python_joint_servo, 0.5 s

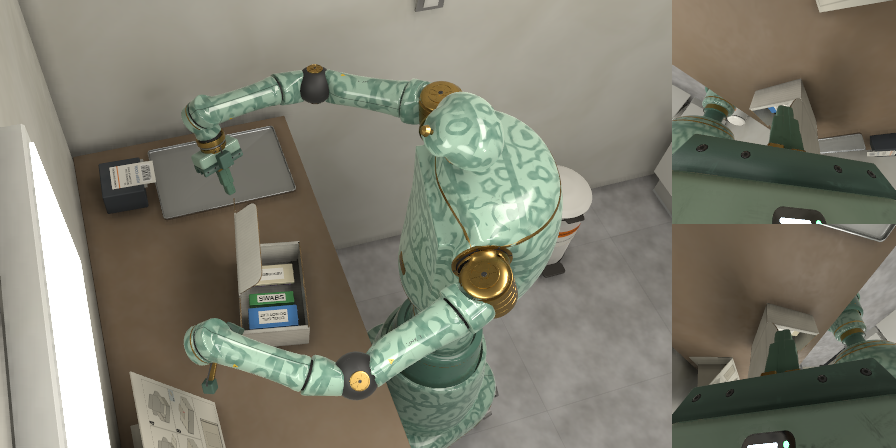R joints 86 31 -75 57 144 -121 -57, 555 -211 196, -24 35 -90, -82 -58 -1, 0. L joints 73 27 -47 58 138 -143 -42, 553 223 196, -24 -36 -90, 82 -57 1, 0. Torso joints 381. Base. Camera 514 978 1705, -11 -57 -81, -99 12 5
right.servo_j([1.495, 0.545, -1.314, 1.003, 2.517, -2.103, -0.991])
right.gripper.move(0.000)
left.servo_j([1.281, 0.475, -0.812, 1.017, 2.406, -2.492, -0.725])
left.gripper.move(0.000)
torso.move(0.381)
base.move(0.000, 0.000, 0.000)

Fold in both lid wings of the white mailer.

right.servo_j([1.490, 0.512, -1.317, 1.069, 2.518, -2.123, -0.988])
left.servo_j([1.280, 0.451, -0.857, 1.087, 2.439, -2.511, -0.719])
